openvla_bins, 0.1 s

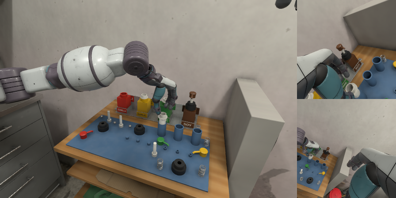R 175 -122 172, -3 90 44, 46 -39 80, 119, tips 21 -14 152, 30 130 154, 6 130 155. L 64 37 663, 1 88 48, -74 33 -58, 41, tips 21 -27 153, 30 -89 154, 6 -89 155. Camera 472, 2 -90 -44

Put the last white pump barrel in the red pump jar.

128 128 128 128 128 128 255 128 128 128 128 128 128 128 128 128 128 132 130 128 128 128 88 128 128 128 128 128 128 128 128 128
